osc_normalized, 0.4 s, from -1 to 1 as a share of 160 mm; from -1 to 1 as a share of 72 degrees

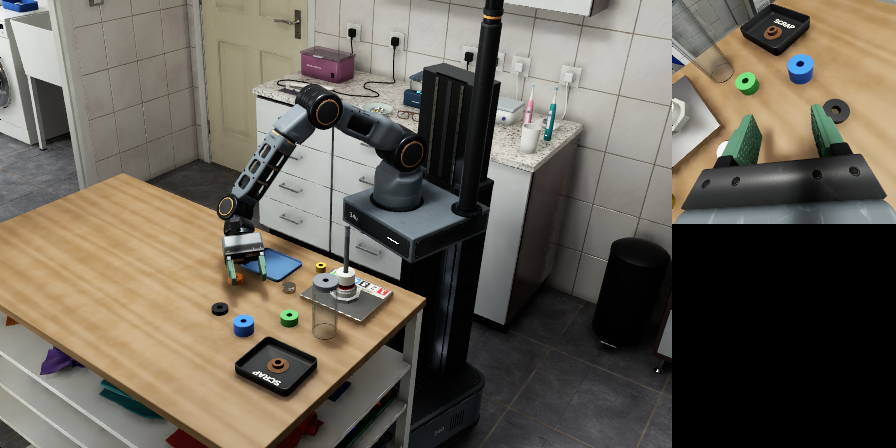R 623 85 66, 31 81 -50, 93 -37 -1, 62. Base. Camera 1338 1299 1001, -55 -68 -49, -79 62 3

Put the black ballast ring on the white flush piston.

[0.342, -0.169, -0.033, -0.001, 0.001, -0.051, -0.26, 0.000, 0.000, 0.000]
